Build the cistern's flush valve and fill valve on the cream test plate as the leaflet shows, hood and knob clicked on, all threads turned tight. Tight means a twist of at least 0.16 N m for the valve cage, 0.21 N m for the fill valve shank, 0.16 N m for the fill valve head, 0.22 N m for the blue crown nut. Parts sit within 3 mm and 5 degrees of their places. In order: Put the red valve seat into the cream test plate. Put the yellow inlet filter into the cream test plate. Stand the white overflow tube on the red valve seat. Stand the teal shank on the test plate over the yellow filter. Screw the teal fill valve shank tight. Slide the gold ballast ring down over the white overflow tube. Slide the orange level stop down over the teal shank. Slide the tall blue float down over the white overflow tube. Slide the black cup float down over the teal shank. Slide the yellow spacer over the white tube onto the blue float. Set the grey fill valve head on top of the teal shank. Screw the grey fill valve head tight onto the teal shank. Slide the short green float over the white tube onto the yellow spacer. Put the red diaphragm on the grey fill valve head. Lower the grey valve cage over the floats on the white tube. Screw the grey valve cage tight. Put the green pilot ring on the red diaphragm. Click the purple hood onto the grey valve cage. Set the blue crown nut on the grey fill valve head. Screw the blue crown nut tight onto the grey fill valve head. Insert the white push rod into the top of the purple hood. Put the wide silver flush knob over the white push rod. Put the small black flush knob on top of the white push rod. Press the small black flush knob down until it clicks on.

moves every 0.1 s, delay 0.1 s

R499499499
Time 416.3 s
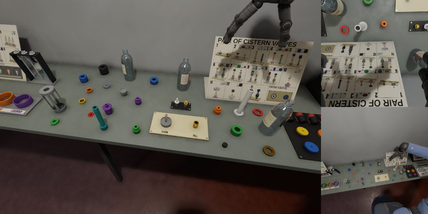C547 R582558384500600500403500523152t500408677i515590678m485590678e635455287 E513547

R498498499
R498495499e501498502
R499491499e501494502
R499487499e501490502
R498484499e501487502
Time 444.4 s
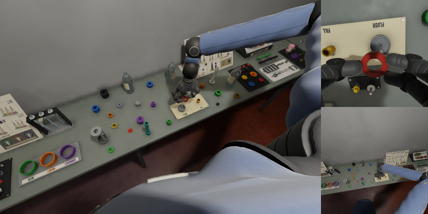C557 R537695391502600502404502474032t500471659i515526660m485525660e630559373 E479557

R496504495e499503500
Re501501499
R500498499500500500500
hold
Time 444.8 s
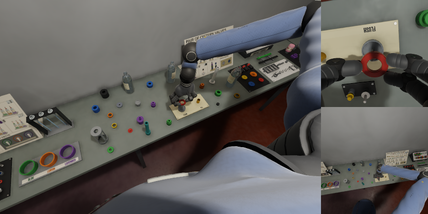C557 R535698388501600502403501476032t500471659i515526660m485525660e628561374 E479557

hold
R500500499
R501504499
R503511499501500501500
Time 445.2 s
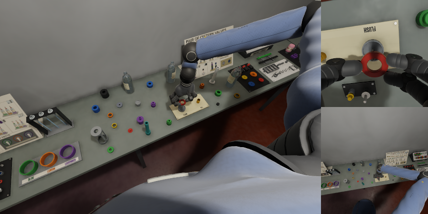C557 R535698388501600502403501476032t500471659i515526660m485525660e628561374 E479557

R503517499
R502523500
R500525499501500500500
R499519499
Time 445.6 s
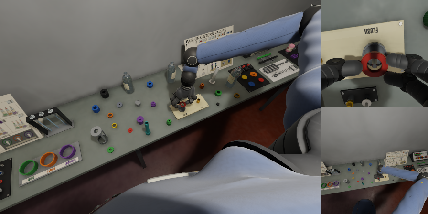C557 R536706389500600502403501476032t500471659i515526660m485525660e628565373 E479557

R500509499
R499502499
hold
R499499498
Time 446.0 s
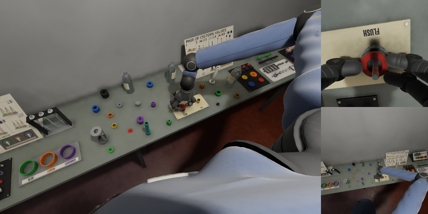C557 R536712389500600503403501476032t500471659i515526660m485525660e627569373 E479557

hold
hold
hold
hold
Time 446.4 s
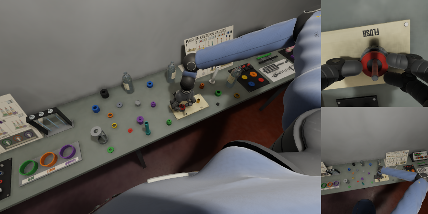C557 R536712389500600503403501476032t500471659i515526660m485525660e627569373 E479557

R499499499
R499502499
R499504498
R500503498
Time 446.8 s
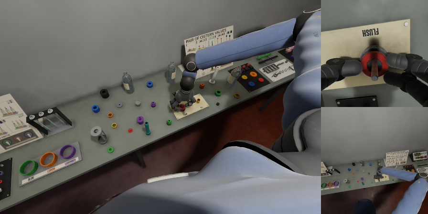C557 R536713389500600503403501476032t500471659i515526660m485525660e627569373 E479557

R500501499501500500500
hold
hold
R499499499i500498500m500497499
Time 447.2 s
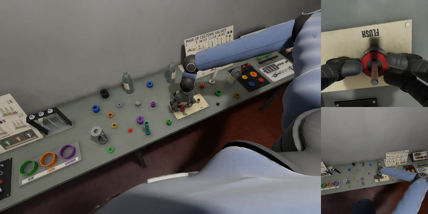C557 R536714389500600504403501476032t500471659i515526660m485525660e627570373 E479557

Rt500501500i500499500m500499500
Rt500499500i500501500m500501500
Rt500498500i500502500m500502500
Rt500496500i500504500m500504500
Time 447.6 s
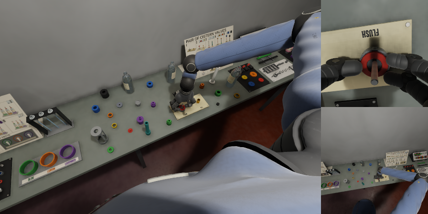C557 R536714389500600504403501476033t500470659i515526660m485525660e627570373 E479557

Rt500495500i500506500m500505500
Rt500495500i500508500m500507500
Rt500497500i500508500
Rt500499500i500504500
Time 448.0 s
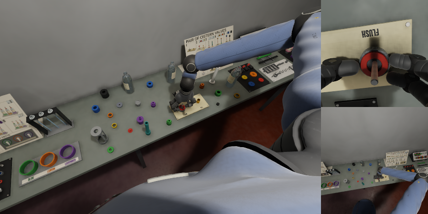C557 R536714389500600504403501476043t500465659i515532660m485531660e627570373 E479557

Ri500501500
Ri500499500
hold
Ri500499500
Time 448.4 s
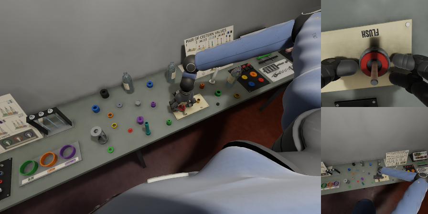C557 R536714389500600504403501476048t500464659i515535660m485534660e627570373 E479557

R500497499
R500492499e502494500
R499484498
R499475498
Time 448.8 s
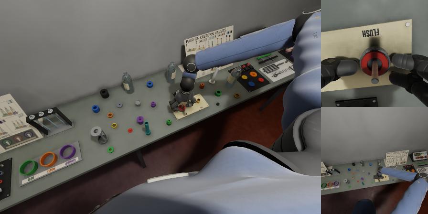C557 R536713389500600504403501476048t500464659i515535660m485534660e627569373 E479557

R500469499
R499472499
R499481499
R499490499
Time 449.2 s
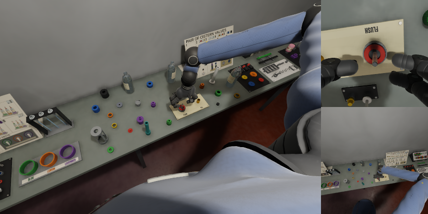C557 R536702389500600504403501476048t500464659i515535660m485534660e630564372 E479557

hold
hold
hold
hold
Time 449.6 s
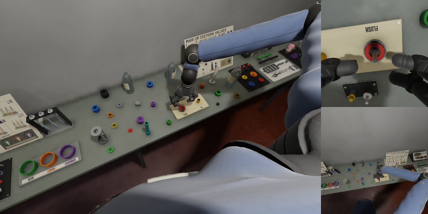C557 R536700389500600504403501476048t500464659i515535660m485534660e630563372 E479557

hold
R500499498
hold
hold
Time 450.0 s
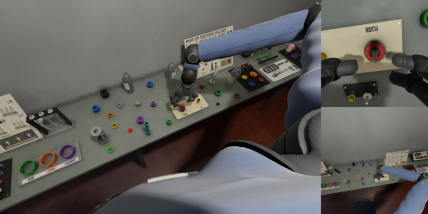C557 R536700389500600504403501476048t500464659i515535660m485534660e630563372 E479557

hold
Rt500498502i500502502m500502502
Rt500488511i500514512m500514511
Rt500472518i500534518m500535518
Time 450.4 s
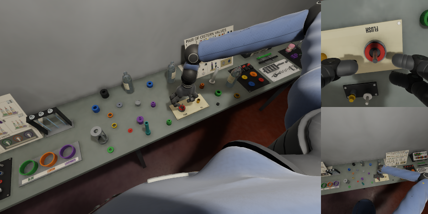C557 R536700389500600504403501476049t500464659i515535660m485534661e630563372 E479557

Rt500455515i500541515m500542515
Rt500459506i500534506m500534506
hold
Rt500490498i500511499m500511499
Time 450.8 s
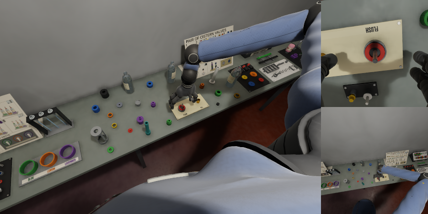C557 R536700389500600504403501476138t500418679i515579679m485579680e630563372 E479557

hold
Rm500504499
R499498499500501500500t500509500i500491500m500491500
R499498500500502500500t500512500i500488500m500488500
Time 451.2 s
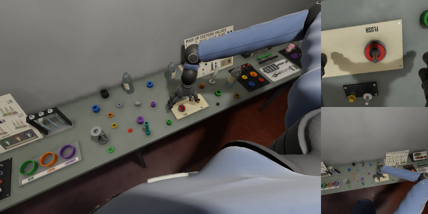C557 R536700389500600504403501476152t500409677i515590678m485590678e630563372 E479557

R500498502500504500500t500511499i500490499m500489499
R500498505500506500500t500509499i500490499m500490499e501498500
R501498507500507500500t500507500i500489500m500489500e498497501
R500498508500509500500t500506500i500488500m500488500
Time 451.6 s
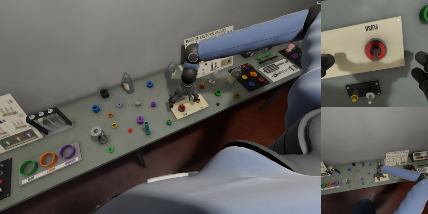C557 R536700390500600504402501482130t500423676i515575678m485575678e630562372 E479557

R501498508500510500500t500506500i500488500m500488500
R501498509500510500500t500507500i500488500m500488500
R501497509500510500500t500507500i500488500m500488500
R501498508500510500500t500508500i500488500m500488500
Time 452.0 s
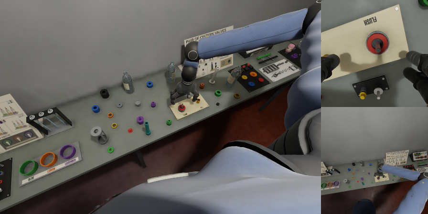C557 R537700394500600503400501496106t500431677i515560678m485560678e629562373 E479557

R501498508500510500500t500509500i500488500m500488500
R501498508500510500500t500510500i500488500m500488500
R501498509500510500500t500510500i500488500m500488500
R501498509500510500500t500509500i500488500m500488500
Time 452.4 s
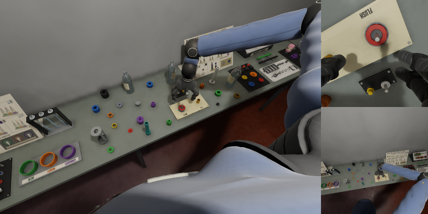C557 R537699398501600503401500511081t500442677i515546678m485545678e629563373 E479557

R500498509500510500500t500511500i500488500m500488500
R500498508500510500500t500512500i500488500m500488500
R501498508500510500500t500512500i500488500m500489500
R501497509500510500500t500512500i500495500m500495500e497498502
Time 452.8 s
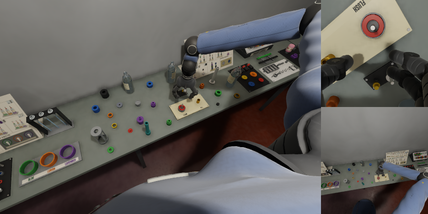C557 R538699403501600502404500526053t500455677i515531678m485531678e629563373 E479557

R501497509500510500500t500512500i500496500m500496500
R501498509500510500500t500512500i500498500
R501498508500510500500t500501499i500496499m500496499
R501498508500510500500t500503499i500495499m500495499
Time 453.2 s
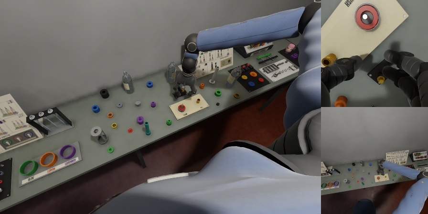C557 R539699407501600501409500541031t500470677i515524678m485524678e628563374 E479557

R501498509500510500500t500501500i500499500m500499500
R501498509500510500500t500505500i500499500m500499500
R501498508500510500500t500506499i500498499m500498499
R501498508500510500500t500499500i500501500m500501500
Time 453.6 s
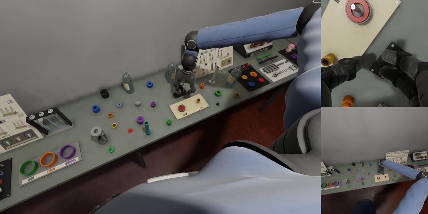C557 R539699412501600501416500555026t500473676i515521678m485521678e627563374 E479557

R500498509500510500500t500500501i500502501m500502501
R500499509500510500500t500500501i500503501
R501499509500510500500
R501499508500509500500m500501500
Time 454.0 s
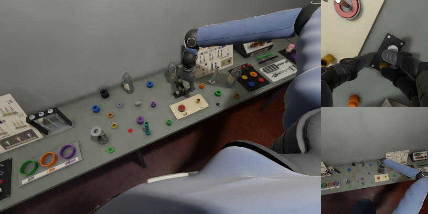C557 R540699416501600500426501567025t500475677i515522678m485522678e626564374 E479557

R501499508501510500500e497500502
R500500508501510500500
R500499508500510500500
R501499509500510500500
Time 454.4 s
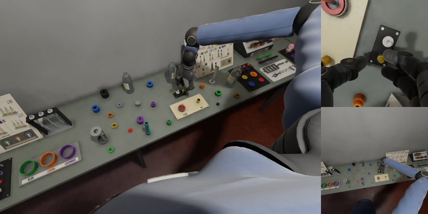C557 R540699420501600500437500577025t500476677i515523678m485523678e625564375 E479557

R502500509500509500500
R501499506500508500500
R500499505501506500500
R500499503501504501500
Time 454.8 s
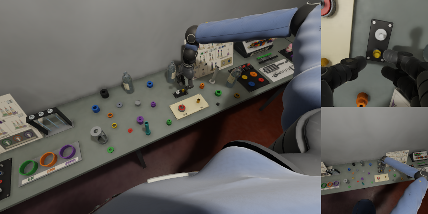C557 R541699424501600500448501586025t500476677i515523678m485523678e624565375 E479557

R500499501500503500500
R500498499500501500500
hold
hold
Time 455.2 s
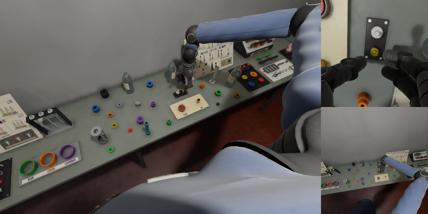C557 R541699425500600500452500588025t500476677i515523678m485523678e624566375 E479557

hold
R499503498
R500509498
R500516498
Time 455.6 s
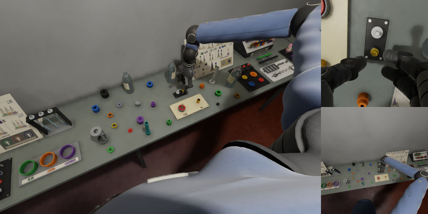C557 R541700425500600500452500588025t500476677i515523678m485523678e624566375 E479557

R500521498
R500521498e492510503
R499518498
R499510499
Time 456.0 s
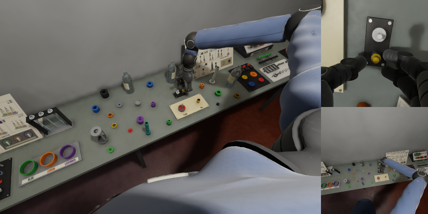C557 R542709425500600500452501588025t500476677i515523678m485523678e622570376 E479557

R500505498
hold
hold
hold
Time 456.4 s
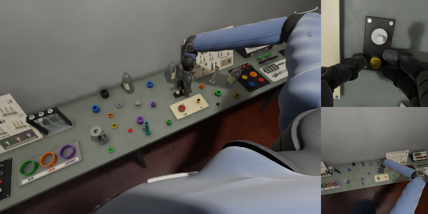C557 R541713425500600500452500588025t500476677i515523678m485523678e621572376 E479557

Rt500505500i500495500m500495500
R499497498
Rt500505500i500495500m500495500
Rt500505500i500495500m500495500
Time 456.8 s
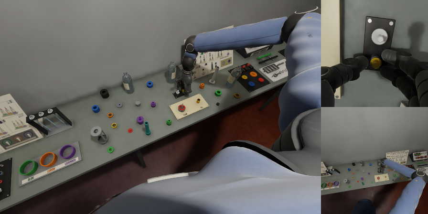C557 R541713425500600500452500588018t500479677i515520678m485520678e621572376 E479557

Rt500505500i500495500m500495500
Rt500505500i500495500m500495500
Rt500500499i500494500m500494500
Rt500503499i500498499m500498499
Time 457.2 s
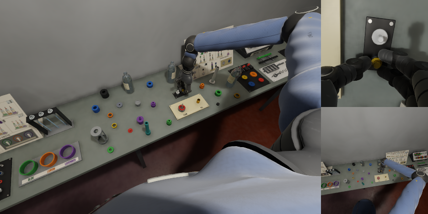C557 R541712425500600500452500588009t500484677i515515679m485515679e621572376 E479557

Rt500505498i500498498m500498498
Rt500506498
Rt500506498i500497499m500497499
hold
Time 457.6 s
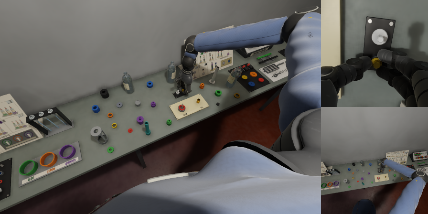C557 R541713425500600500452500588008t500484677i515514678m485514678e621572376 E479557

hold
hold
R499497499
R499496499
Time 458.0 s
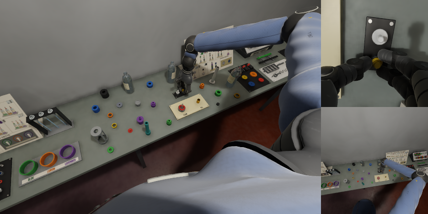C557 R541712425500600500452500588007t500485676i515515678m485514678e621572376 E479557

R499494499
R499491499
R500488499
R500486499
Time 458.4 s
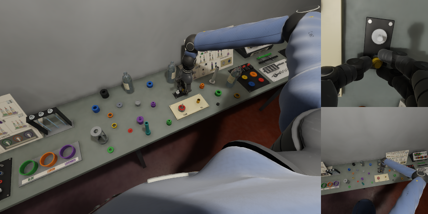C557 R541710425500600500452500588007t500485676i515515678m485514678e622571376 E479557

R499483499
R499481499
R499483499
R499488499
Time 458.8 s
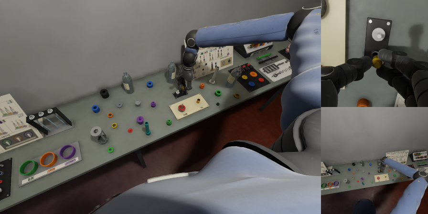C557 R541704425500600500452500588007t500485676i515515678m485514678e624568375 E479557

hold
R500497498
hold
hold
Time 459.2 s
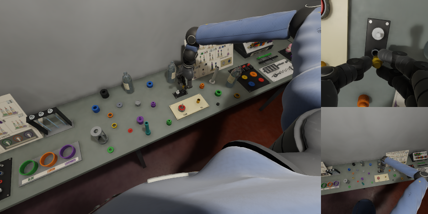C557 R541701425500600500452500588007t500485676i515515678m485514678e624567375 E479557

R501498497500498500500
R503498495500496500500
R507497492500492500500e506496497
R510497489500488500500e511493494
